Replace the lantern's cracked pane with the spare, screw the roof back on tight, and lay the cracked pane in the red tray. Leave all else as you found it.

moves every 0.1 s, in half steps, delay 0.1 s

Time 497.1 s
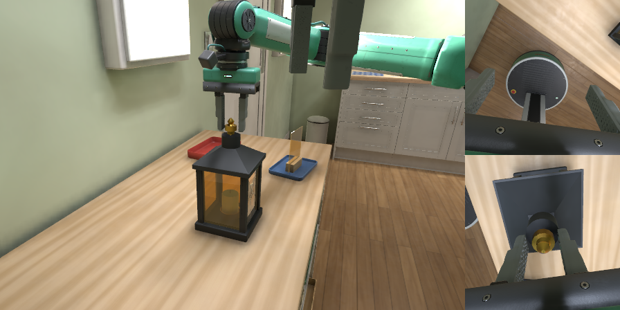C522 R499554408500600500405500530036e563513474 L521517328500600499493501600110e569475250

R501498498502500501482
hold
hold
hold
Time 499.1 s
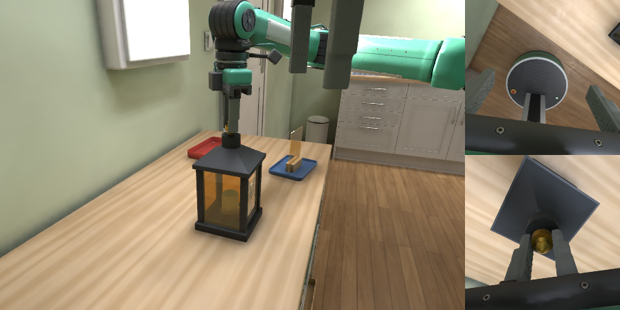C522 R499554408499600500543500410023e563514475 L520517328500600499493501600110e569476250

R507496501501390498500e495500493
R507496501503390500500
R506496500503390500500
R506496500503390500500
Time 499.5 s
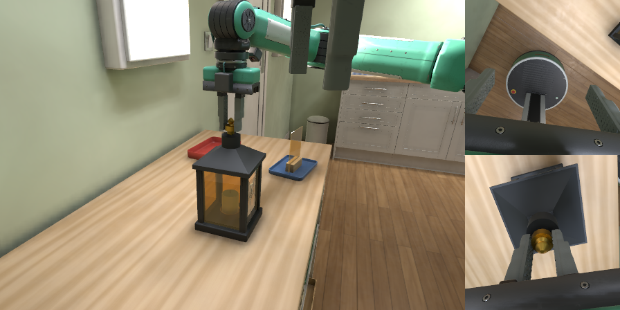C522 R499554408499600500594501467023e563515474 L521517328500600499493501600110e569476250

R506496500501390498500e497502497
R506496500501390498500
R506496500503390500500
R506496500503390500500e495498493
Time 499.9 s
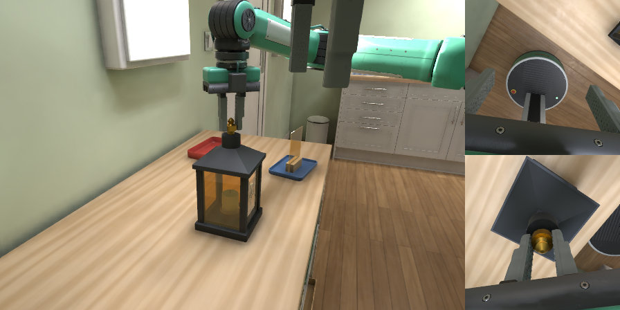C522 R499554408499600500590501544023e563515474 L520517328500600499493501600110e569475250

R506496500501390498500
R506496500501390498500
R506496500501390498500
R506496500501390498500e495498493
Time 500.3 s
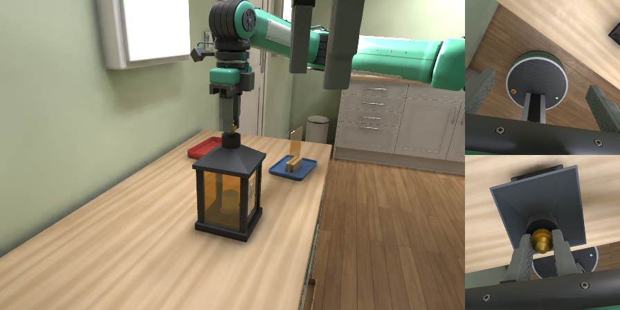C522 R499554408499600500532500595023e563516474 L521517328500600499494501600110e569476250

R506496500501398498500
R504496498501418498500
R504496498501444498500
R504496498501472498500
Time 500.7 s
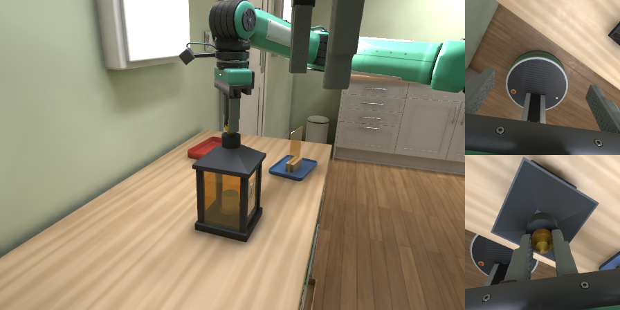C522 R499554408499600500469500595023e563516474 L521517328500600499494501600110e569476250

hold
hold
R504496498500500500513
hold
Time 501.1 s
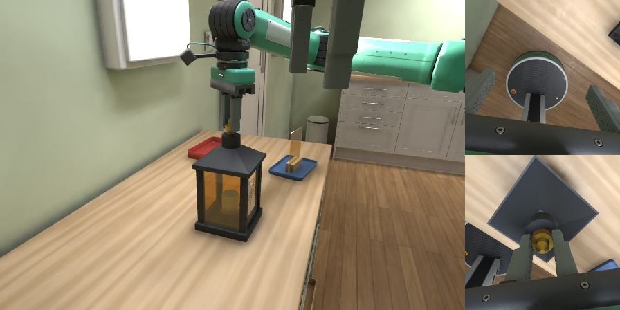C522 R499554408499600500452500588023e563516474 L521517328500600499494501600110e569476250

hold
hold
hold
R501500498502518501500
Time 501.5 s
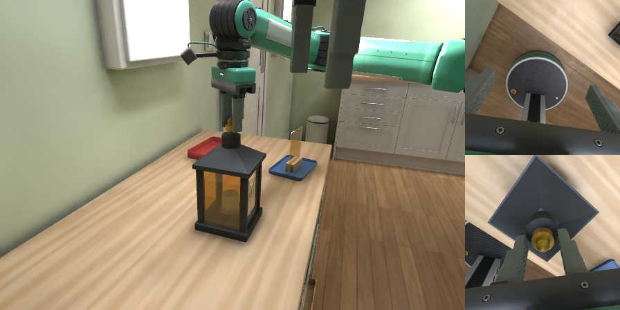C522 R500553408499600500452500588036e563516474 L521517328500600499493501600110e569476250

R504498498502540501500
R504498498500568500500
R503498500500592500500e495496493
R501498498500606500500
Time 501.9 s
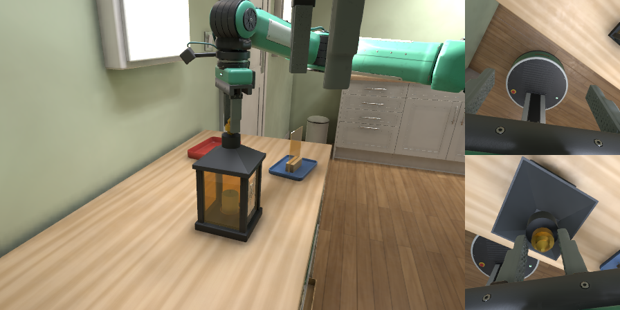C522 R500553408499600500478499598036e563517474 L521517328500600499493501600110e569476250

R501496498500608500500
R503496497500608500500
R504498498502608501500e497496497
R504498498500608503500
